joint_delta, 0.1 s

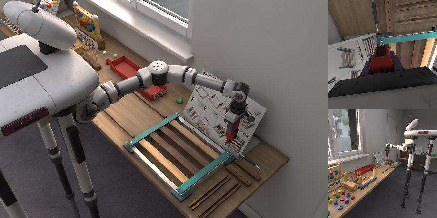R joints 6 96 97 60 80 86 20, 778 -383 217, 0 -1 -100, -100 -9 0, 42. Torso joints 659. Base. Camera -158 -944 1310, 49 55 -68, 75 -66 0

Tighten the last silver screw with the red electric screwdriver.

R499501499502500501499490 B500500500
